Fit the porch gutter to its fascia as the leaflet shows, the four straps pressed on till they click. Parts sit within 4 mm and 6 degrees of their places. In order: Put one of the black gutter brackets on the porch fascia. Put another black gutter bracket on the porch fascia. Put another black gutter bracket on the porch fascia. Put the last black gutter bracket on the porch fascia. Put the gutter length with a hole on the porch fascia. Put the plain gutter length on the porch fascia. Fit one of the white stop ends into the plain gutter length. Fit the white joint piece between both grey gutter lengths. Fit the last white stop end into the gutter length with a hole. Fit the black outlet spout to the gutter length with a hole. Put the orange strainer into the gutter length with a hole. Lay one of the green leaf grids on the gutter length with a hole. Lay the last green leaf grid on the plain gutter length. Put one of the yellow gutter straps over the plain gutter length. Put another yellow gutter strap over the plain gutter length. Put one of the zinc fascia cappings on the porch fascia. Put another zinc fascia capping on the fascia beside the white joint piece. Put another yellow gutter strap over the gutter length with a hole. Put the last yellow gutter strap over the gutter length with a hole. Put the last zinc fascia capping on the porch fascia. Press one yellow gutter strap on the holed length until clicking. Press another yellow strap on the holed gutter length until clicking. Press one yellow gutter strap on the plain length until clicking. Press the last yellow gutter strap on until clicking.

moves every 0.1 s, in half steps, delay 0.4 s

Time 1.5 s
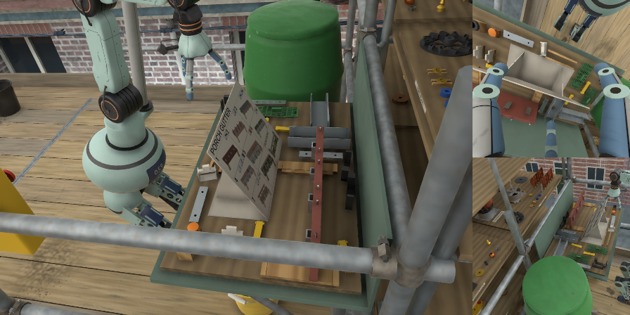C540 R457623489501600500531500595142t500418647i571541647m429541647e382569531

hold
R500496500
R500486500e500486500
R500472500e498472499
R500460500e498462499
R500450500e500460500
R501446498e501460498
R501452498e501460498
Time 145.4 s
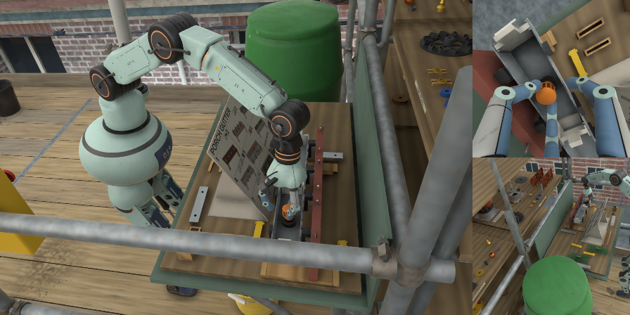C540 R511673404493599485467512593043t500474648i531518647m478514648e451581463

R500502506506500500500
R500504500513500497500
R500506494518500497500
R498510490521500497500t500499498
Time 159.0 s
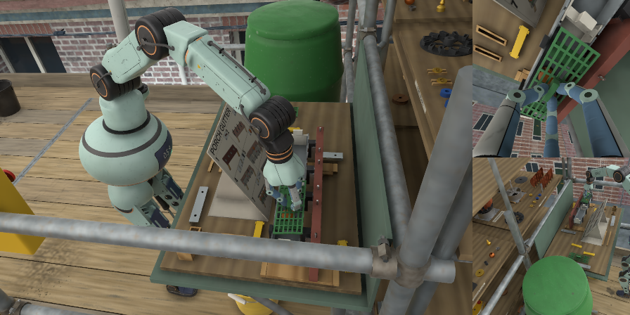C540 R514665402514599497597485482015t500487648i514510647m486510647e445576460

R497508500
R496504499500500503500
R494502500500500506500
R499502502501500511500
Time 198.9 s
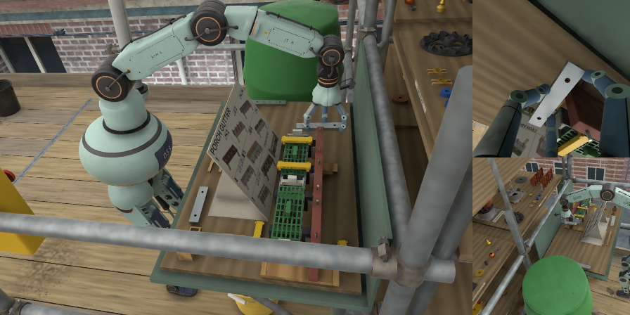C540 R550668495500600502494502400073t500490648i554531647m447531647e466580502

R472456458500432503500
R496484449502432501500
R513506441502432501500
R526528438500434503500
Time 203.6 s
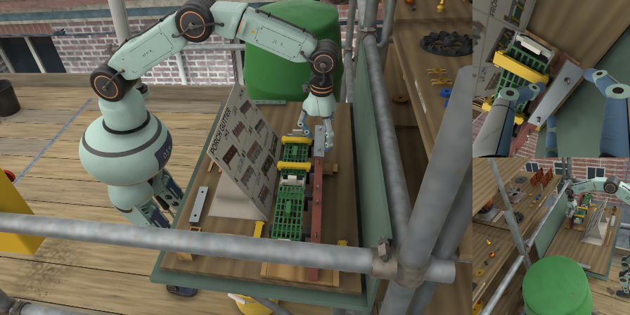C540 R541667469497600499598503481084t500480647i556533647m444533647e463579491

hold
R500496500
hold
hold
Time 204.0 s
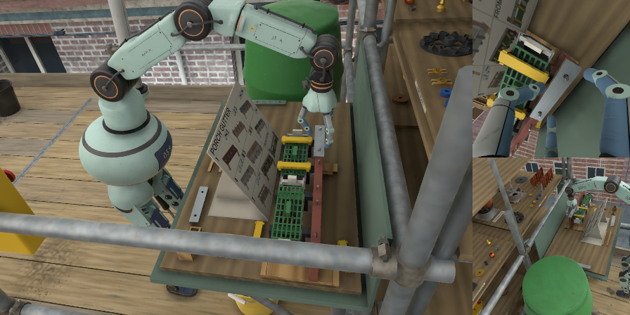C540 R541662469497600499598503481084t500480647i556533647m444533647e462578491

R500490503t500487500i496498500m504497500
R498480512500496500500t500482500i491495500m509494500
R489480541500484500500i491495500m509494500
R481490570500472500500i491495500m509494500
R474496596502462501500i491494500m510494500
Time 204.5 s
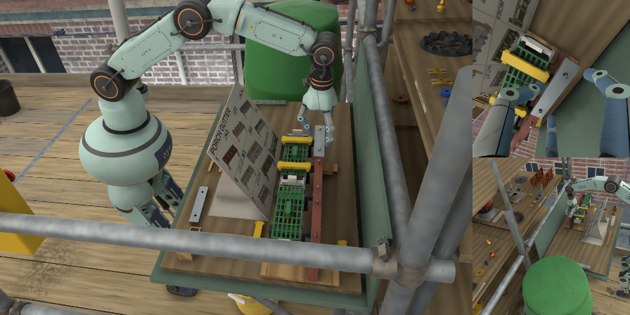C540 R541661469497600499598503481084t500478647i556532647m444533647e462577492

R471500609503458500500i490494500m510494500
R470500613503456500500i490494500m510494500
R469502615502454501500t500501500i497499500m502499500
R469506615502454501500t500505499i496498499m505498499
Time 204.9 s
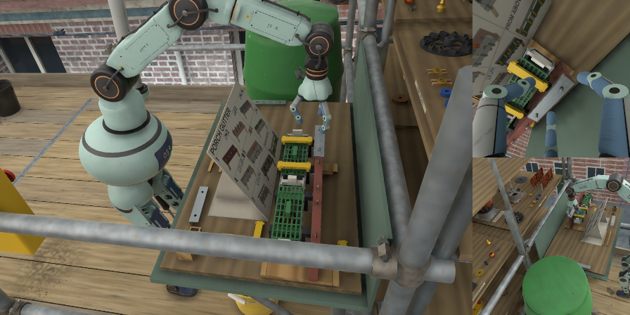C540 R537658483497600499600503500078t500463647i545526647m455525647e458570498

R470510613503456500500t500500499i495497500m505498500
R470516613503456500500t500503499i494496499m506497499
R470522611502458501500t500497500i497498500m503498500
R471528609502458501500
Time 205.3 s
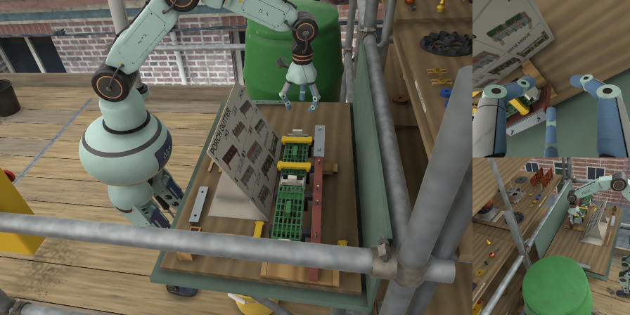C540 R531659508497600498594503533065t500464647i537522647m463521647e453562510

R471532609503458500500
R471538606503460500500
R471544603501460498500
R472550605501460498500
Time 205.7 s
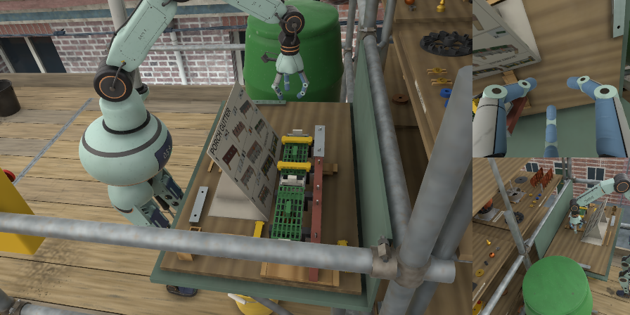C540 R524664532498600498579503562058t500463646i533519646m468519646e451561520

R473550600502460501500
R472552602502460501500
R473552600503462500500
R474554596501464498500
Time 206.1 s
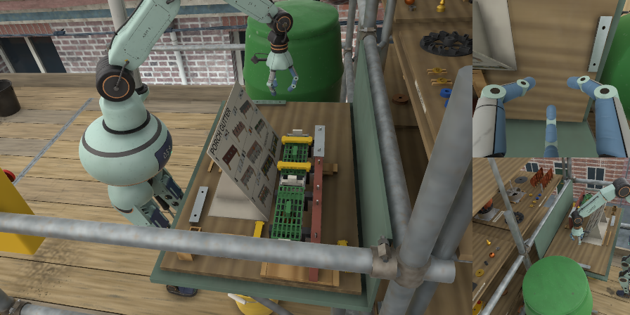C540 R518673555499600498557502582059t500463646i533519647m468519646e451563531

R475558589500466500500
R482564568502474501500
R488566542503484500500
R495552519
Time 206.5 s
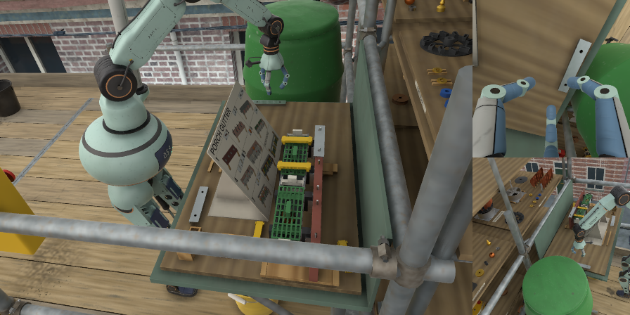C540 R513684577499600498530502595059t500463646i533519647m468519646e453571544

R498534506501498498500
R500518500
hold
hold
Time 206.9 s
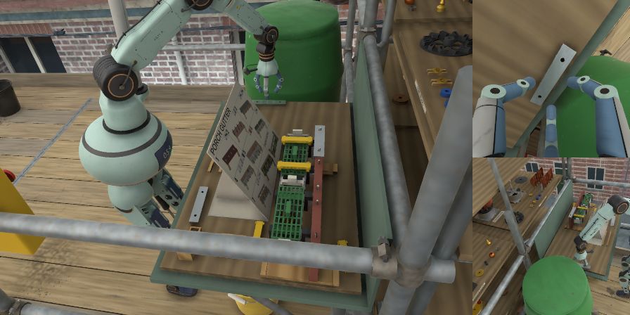C540 R510697588499600498517502598059t500463646i533519647m468519646e455579551

hold
R501512498
R503524500
R503532500
R502528501
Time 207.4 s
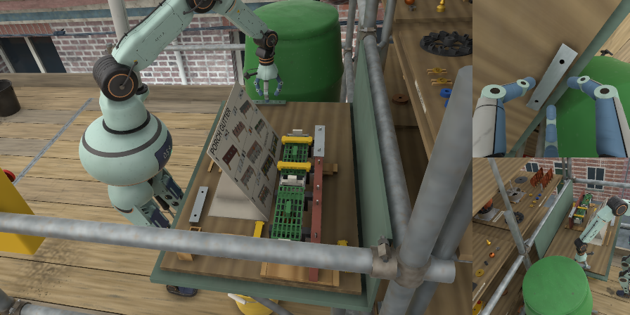C540 R510700588500600499517501599059t500463646i533519647m468519646e456581552

R500516500
hold
R500500500
hold
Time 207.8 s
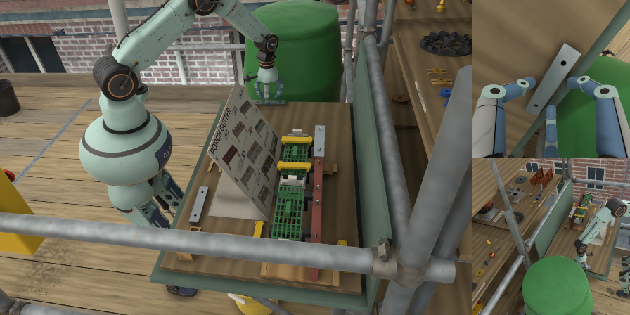C540 R510705588500600498517502599059t500463646i533519647m468519646e458585553

Rt500507501i495497501m505497501
Rt500504502i495497500
Rt500505502i495497500m505497500
Rt500507500i495497499m505497499
Rt500508500i496498500
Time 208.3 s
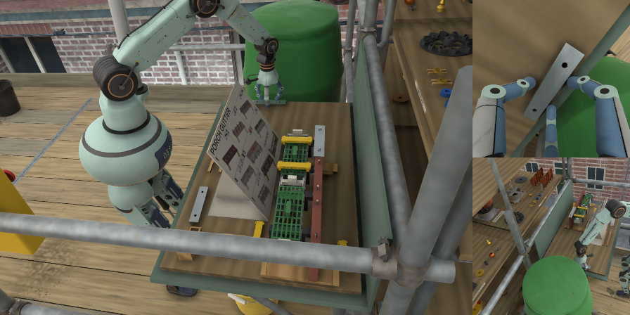C540 R510706588500600499517501599059t500463646i533519647m468519647e458585553

Rt500509499
Rt500509499
Rt500511498i497497500m502497500
Rt500512497i496495499m503495500
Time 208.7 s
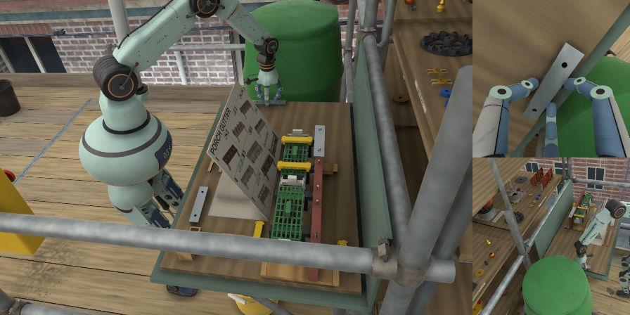C540 R510706588500600499517501599044t500471648i527515647m474515647e458585553

Rt500514495i495492498m503493499
Rt500515494i496490497m504490498
hold
hold
